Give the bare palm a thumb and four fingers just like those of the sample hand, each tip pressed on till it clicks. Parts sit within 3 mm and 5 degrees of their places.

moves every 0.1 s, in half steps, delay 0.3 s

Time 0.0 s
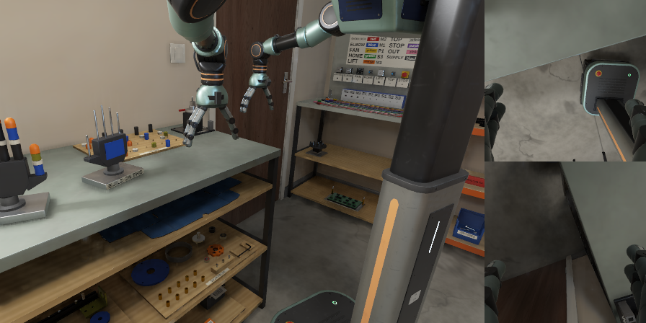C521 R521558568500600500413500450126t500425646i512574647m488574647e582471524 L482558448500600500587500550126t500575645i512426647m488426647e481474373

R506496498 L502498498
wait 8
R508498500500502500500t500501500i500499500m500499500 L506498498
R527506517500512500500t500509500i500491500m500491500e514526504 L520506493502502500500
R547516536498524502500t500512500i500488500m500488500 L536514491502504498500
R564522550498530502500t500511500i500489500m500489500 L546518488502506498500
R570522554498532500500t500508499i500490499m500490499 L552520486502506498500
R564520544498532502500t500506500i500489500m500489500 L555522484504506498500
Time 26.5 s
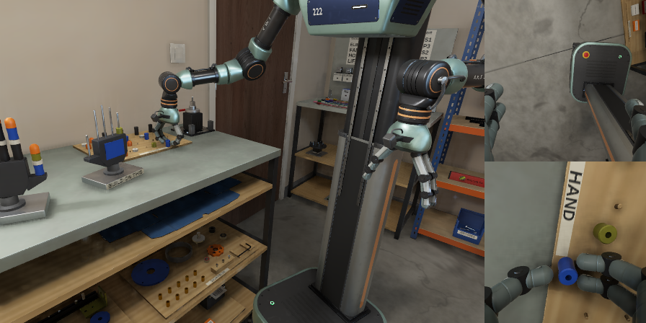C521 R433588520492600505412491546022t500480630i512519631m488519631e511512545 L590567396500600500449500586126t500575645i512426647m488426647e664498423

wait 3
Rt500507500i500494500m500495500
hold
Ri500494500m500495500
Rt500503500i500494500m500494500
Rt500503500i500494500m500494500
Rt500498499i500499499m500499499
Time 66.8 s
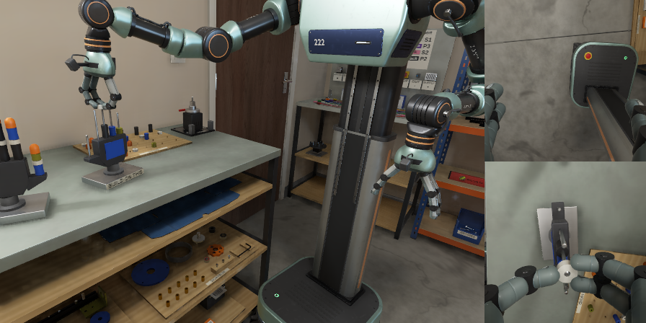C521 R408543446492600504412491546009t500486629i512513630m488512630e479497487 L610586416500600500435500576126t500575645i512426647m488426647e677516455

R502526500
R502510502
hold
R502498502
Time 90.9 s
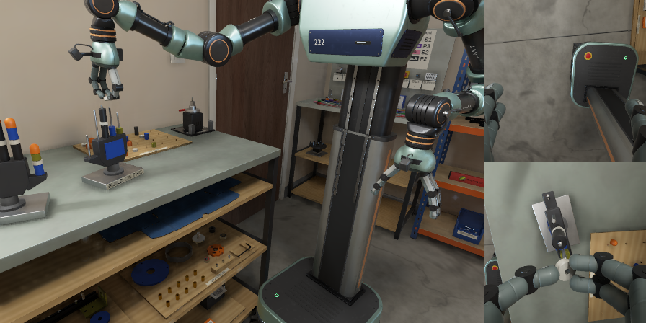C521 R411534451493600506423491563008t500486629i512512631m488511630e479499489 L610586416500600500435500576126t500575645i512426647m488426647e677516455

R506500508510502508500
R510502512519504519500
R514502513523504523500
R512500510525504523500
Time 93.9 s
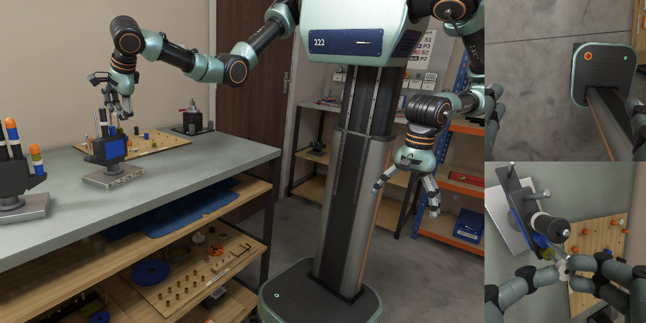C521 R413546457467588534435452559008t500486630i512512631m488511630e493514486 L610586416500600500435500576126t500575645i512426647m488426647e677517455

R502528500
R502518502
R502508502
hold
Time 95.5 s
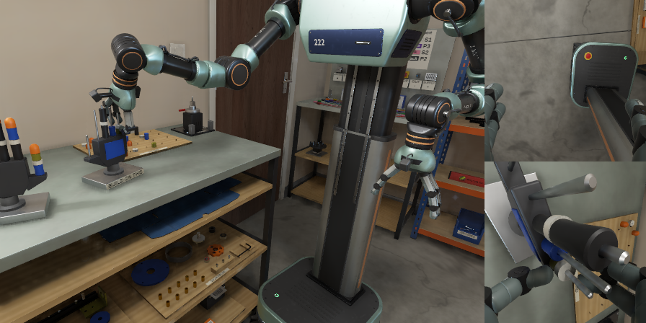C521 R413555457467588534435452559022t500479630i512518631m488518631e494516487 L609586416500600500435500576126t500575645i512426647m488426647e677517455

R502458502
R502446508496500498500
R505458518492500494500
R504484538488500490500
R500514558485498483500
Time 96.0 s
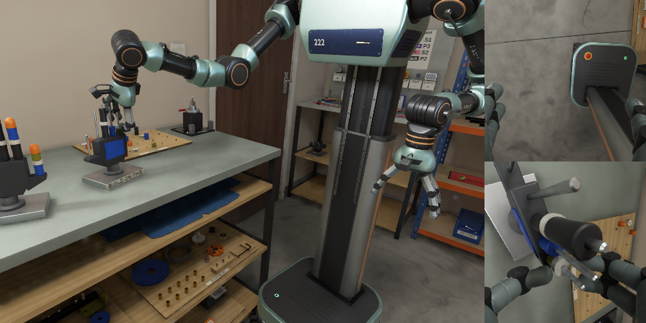C521 R413550457467588534435452559022t500479629i512518631m488519631e493515487 L609586416500600500435500576126t500575645i512426647m488426647e677517455

R495536572481498479500
R491552582477500477500
R487562588477500477500
R485564587481498481500
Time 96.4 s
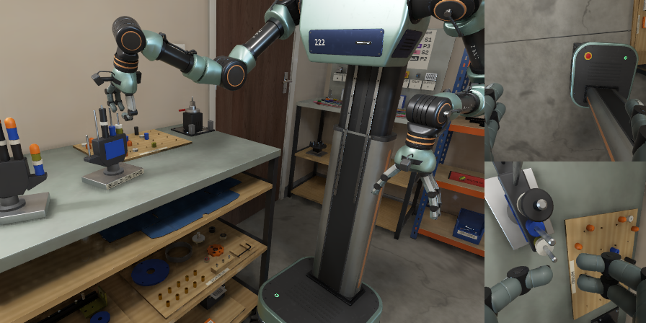C521 R414549466475593525430464562022t500479629i512519631m488519631e489518499 L610586415500600500435500576126t500575645i512426647m488426647e677517455

R487564584483498483500
R487568586483500483500
R485562577486500487500
R487558572488500490500
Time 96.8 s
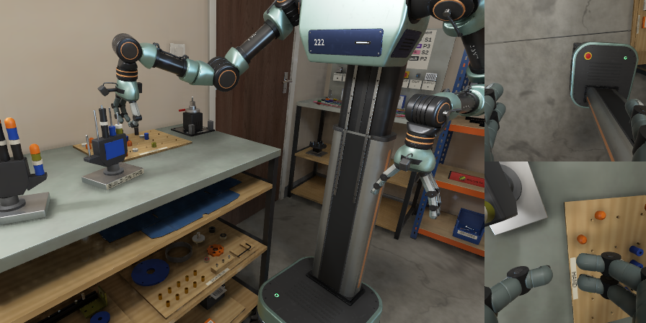C521 R411562483489599511426485566022t500479629i512519631m488519631e484519519 L609586416500600500435500576126t500575645i512426647m488426647e677517455

R490548560492500494500
R492540550494500496500
R495524530
R500508512
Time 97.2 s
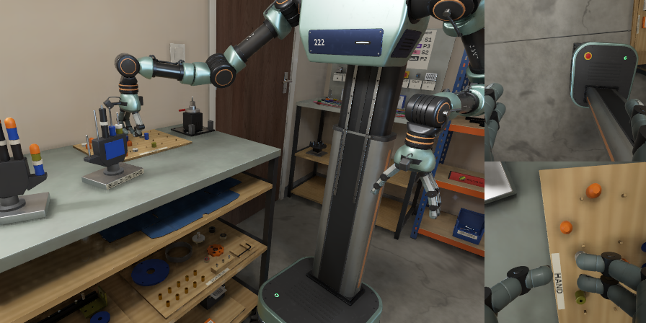C521 R408576499499600501425498567022t500479629i512519631m488519631e482517529 L609586416500600500435500576126t500575645i512426647m488426647e677517455

hold
hold
hold
hold
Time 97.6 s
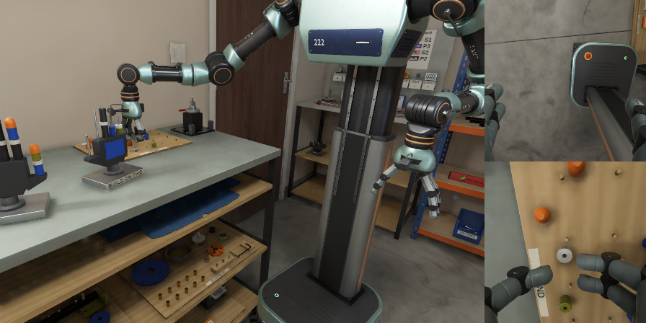C521 R407581504500600499425501567022t500479629i512519631m488519631e482516530 L609586416500600500435501576126t500575645i512426647m488426647e677517455

hold
hold
R502496498
hold
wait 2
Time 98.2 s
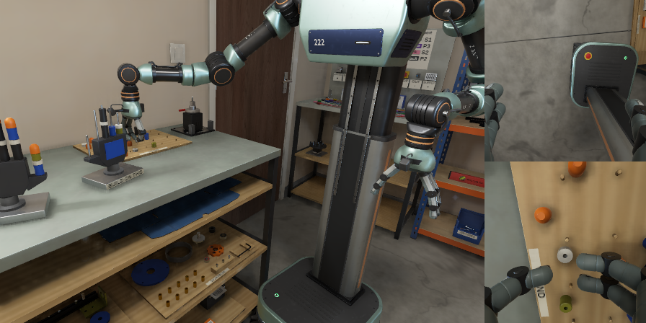C521 R407581504500600500425500566022t500479629i512519631m488519631e482516530 L609586416500600500435500576126t500575645i512426647m488426647e677517455

R504506498500514500500
R504516498500528500500
R504520498500526500500
R502520498500516500500
R502524500500508500500
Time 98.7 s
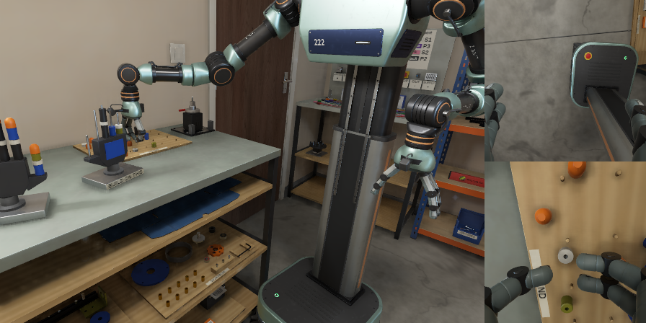C521 R407581504500600500428500569022t500479629i512519631m488519631e482516530 L609586416500600500435500576126t500575645i512426647m488426647e677517455

R502530500
R504526500
R502516500
hold
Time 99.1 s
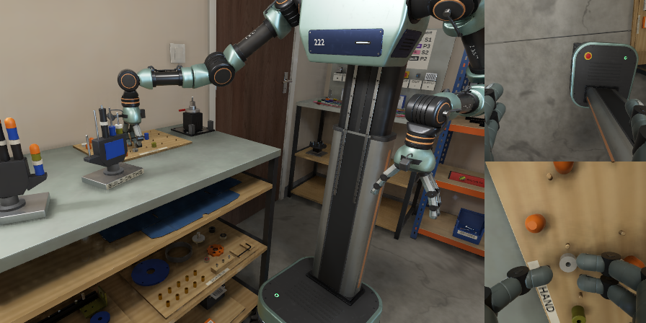C521 R407587503501600500438501579022t500479629i512519631m488519631e482517527 L609586416500600500435500576126t500575645i512426647m488426647e677517455

hold
Ri500501500
hold
Rt500506500i500496500m500496500
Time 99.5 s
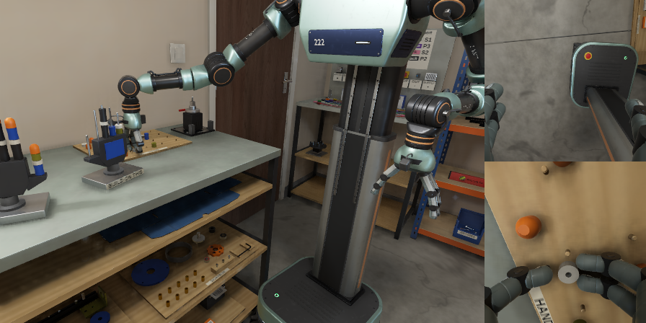C521 R407590503500600500438501578022t500479629i512518631m488519631e482516526 L609586416500600500435500576126t500575645i512426647m488426647e677517455

Ri500495500m500495500
Ri500495500m500495500
Rt500503500i500495500m500495500
Rt500498500i500495500m500500499
Rt500500499i500499499m500499499
Rt500503497i500498498m500497498
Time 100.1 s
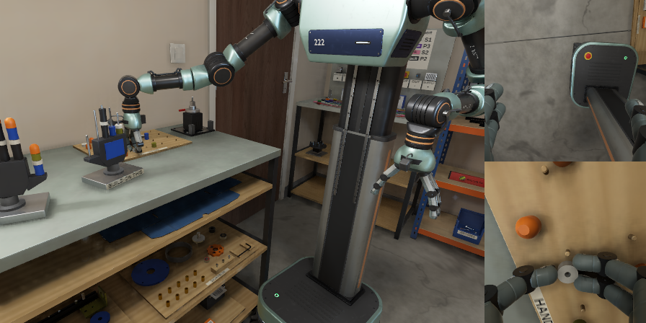C521 R407590503500600500438501578013t500484630i512514631m488515631e482516526 L609586416500600500435500576126t500575645i512426647m488426647e677517455

Rt500505497m500496498
R502494500i500498499
R504476498t500505498i500497499m500495498
R504452496t500504499
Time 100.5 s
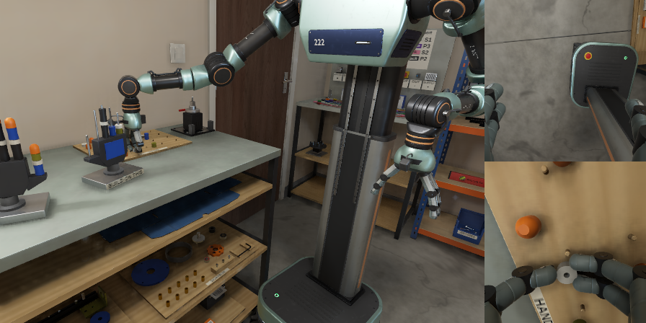C521 R407590503500600500438501578011t500484629i512512630m488514630e482516526 L609586416500600500435500576126t500575645i512426647m488426647e677517455

R503432482502498502500m500494498
R505420466502494502500
R506410448502490502500t500505498i500496498
R507406436504488502500m500493497
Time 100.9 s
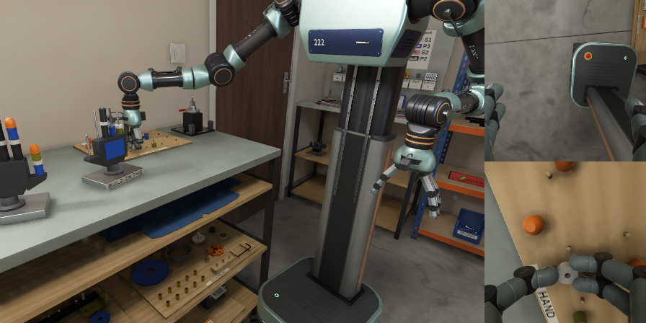C521 R407584502500600500438500578010t500485628i512512630m488514630e482517528 L609586416500600500435500576126t500575645i512426647m488426647e677517455

R507406428504488502500t500506497
R507408424504486502500m500492496
R507414422504486504500
R507416420504488504500
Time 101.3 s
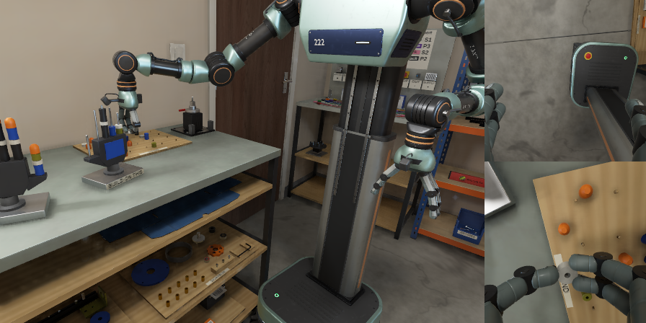C521 R408566491498600502432497574010t500485629i512511630m488514631e481515522 L609586416501600500435501576126t500575645i512426647m488426647e677517455

R509420414504488502500
R509426412504488502500
R509440414502490502500
R511452420502492502500
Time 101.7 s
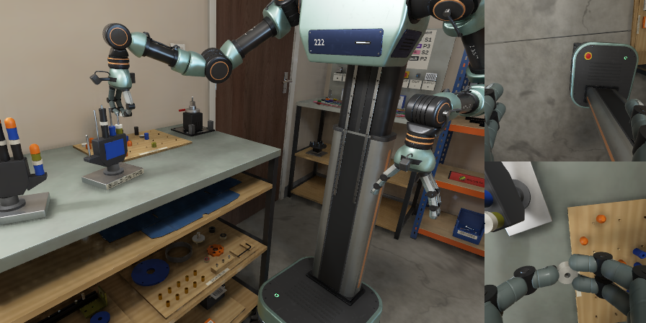C521 R409548474495600504426493567010t500485629i512511630m488514631e479510507 L609586416500600500435501576126t500575645i512426647m488426647e677517455

R511464432
R508476450500498502500
R505488472
R502496492
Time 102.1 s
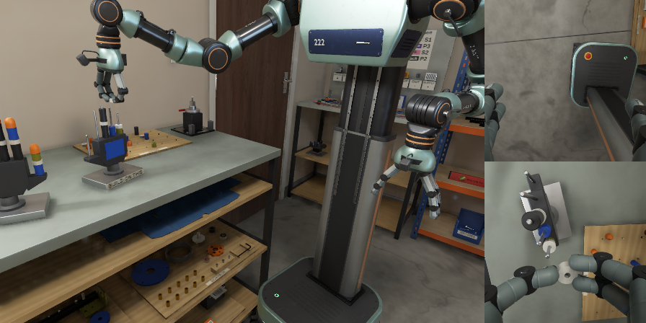C521 R411536456493600506421491561010t500485629i512511630m488514631e479502492 L609586415500600500435500576126t500575645i512426647m488426647e677517455

hold
hold
hold
hold
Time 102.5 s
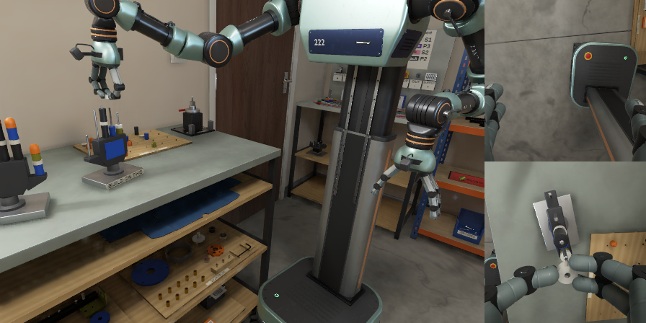C521 R411534451493600506421491561010t500485629i512511630m488514631e479500489 L610586416500600500435500576126t500575645i512426647m488426647e677516455

hold
R502500502
hold
hold
hold
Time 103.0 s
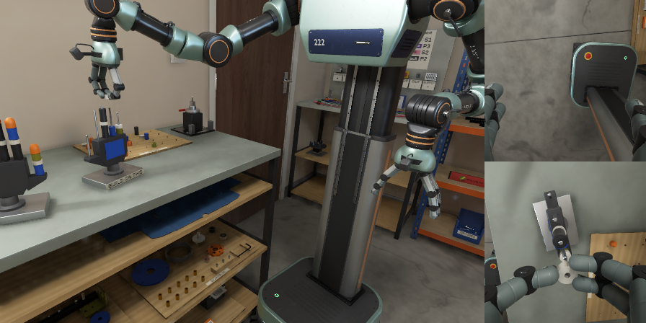C521 R411534451493600506421491561010t500485629i512511630m488514631e479500489 L610586416500600500435500576126t500575645i512426647m488426647e677516455

R502508502
R500518502502498500500
R500522502
R500518500
R502514502
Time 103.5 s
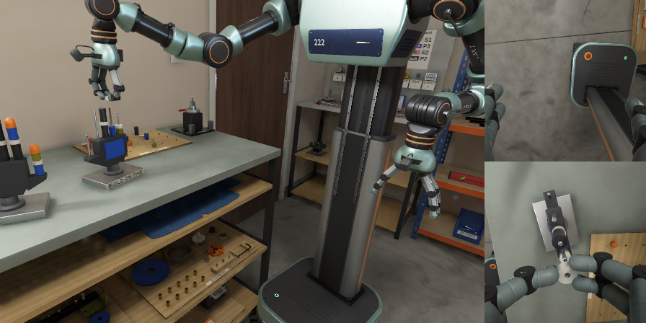C521 R411537451493600506421491561010t500485629i512511630m488514631e479500490 L610586416500600500435500576126t500575645i512426647m488426647e677517455

R502510502t500505498m500492495
R502508502
R502508502
R502506502
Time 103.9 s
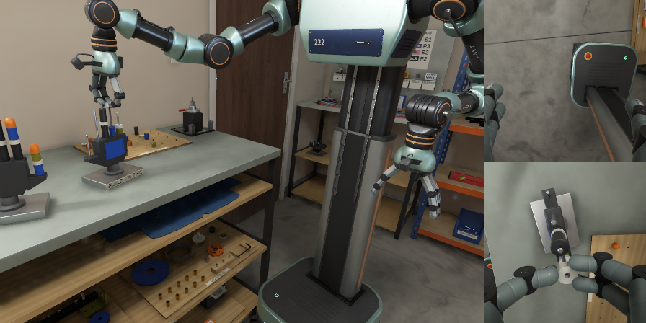C521 R411540451493600506421490560010t500485629i512511630m488514631e480501490 L609586416500600500435500576126t500575645i512426647m488426647e677517455

hold
hold
hold
R502516500
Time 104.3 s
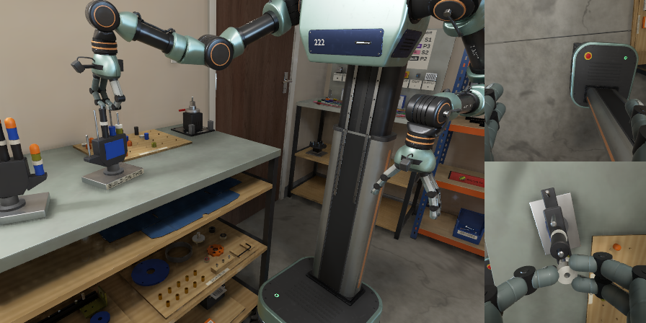C521 R411542451493600506421490560009t500485629i512511630m488513630e480502490 L609586416500600500435500576126t500575645i512426647m488426647e677517455

R502534500
R502544502498500500500
R502540502t500504499i500497499m500493496
R502534500t500503499i500498499m500494496
R502526500
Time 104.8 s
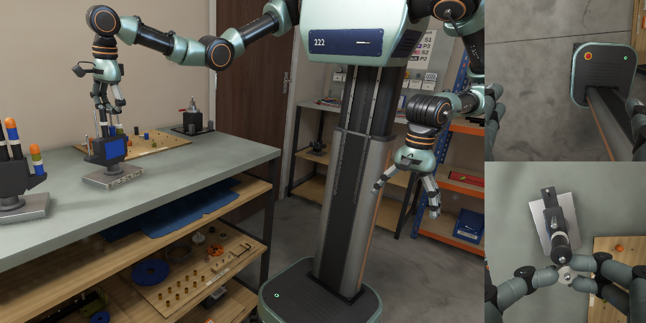C521 R411546451493600506421490560009t500485629i512511630m488513630e481503490 L610586416500600500435500576126t500575645i512426647m488426647e677516455

hold
R502502500
hold
hold
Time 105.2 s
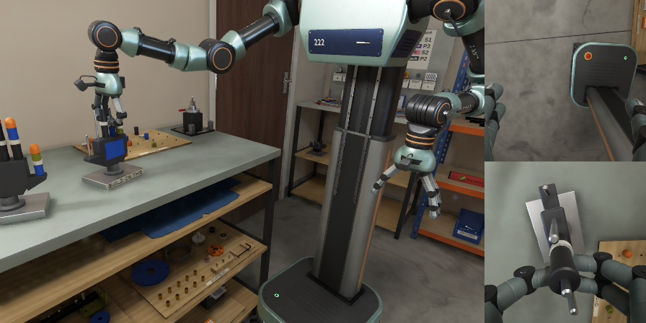C521 R411554451493600506421491560010t500485629i512511630m488513630e481505491 L609586416500600500435500576126t500575645i512426647m488426647e677517455

R502496502
hold
Rt500502499i500499499m500497498
Rt500501500i500499500m500499500
Rt500498500i500502500m500501500
Rt500497500i500503500m500503500
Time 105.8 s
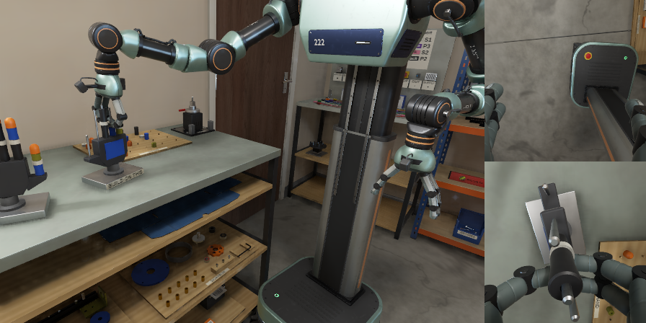C521 R411554451493600506421491560010t500485629i512511630m488513630e481505491 L609586416500600500435500576126t500575645i512426647m488426647e677517455

Rt500496500i500504500m500504500
Rt500496500i500504500m500504500
Rt500498500i500505500
hold
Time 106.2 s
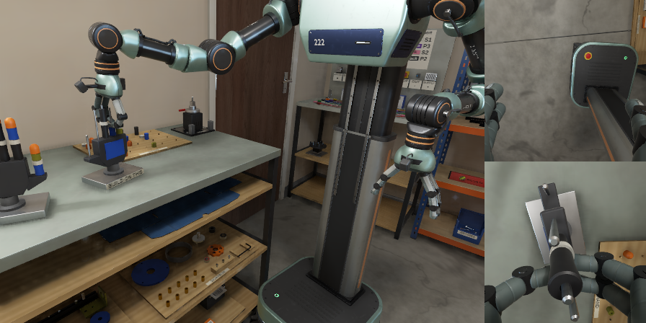C521 R411554451493600506421491560014t500483629i512513630m488515630e481505491 L609586416500600500435500576126t500575645i512426647m488426647e677517455

Rm500501500
hold
R502482500
R502456500
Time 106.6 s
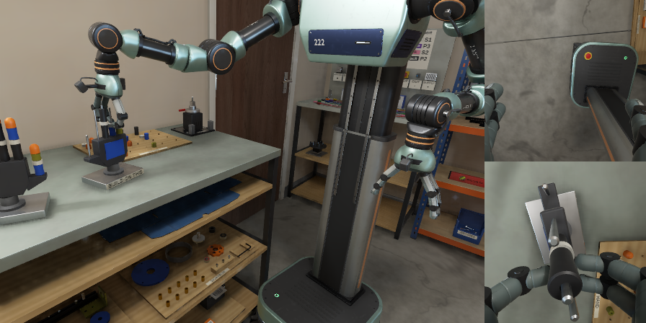C521 R411554451493600506421491560021t500480629i512518630m488518631e481505491 L609586416500600500435500576126t500575645i512426647m488426647e677517455

R502440504
R504442512
R505458528500496500500
R504476552500488500500
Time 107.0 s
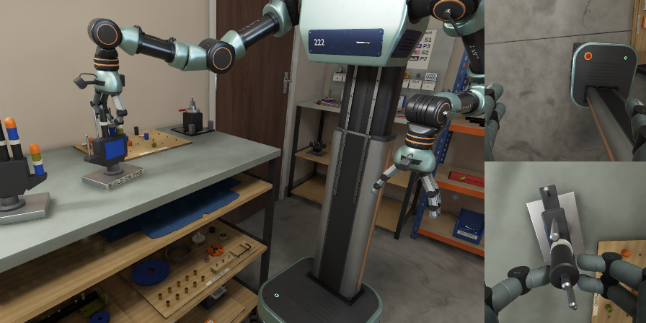C521 R411548451493600505421491560022t500480629i512519630m488519631e481503491 L609586416500600500435500576126t500575645i512426647m488426647e677517455

R501496576500480500500
R496510594500474500500
R496520604500472498500
R494526608500472498500
